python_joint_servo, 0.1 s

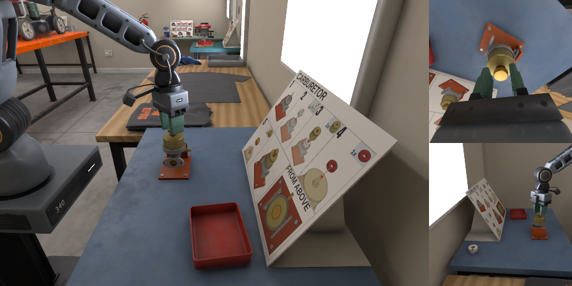R joints -14 13 111 0 55 -27, 453 99 136, 1 0 -100, -66 75 -1, 34. Torso joints 460. Camera 591 -518 427, -3 87 -48, 100 4 0
arm.servo_j([-0.248, 0.221, 1.944, -0.002, 0.966, -0.474])
arm.gripper.move(0.034)
torso.move(0.460)

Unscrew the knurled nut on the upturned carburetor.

arm.servo_j([-0.249, 0.222, 1.943, -0.003, 0.968, 0.018])
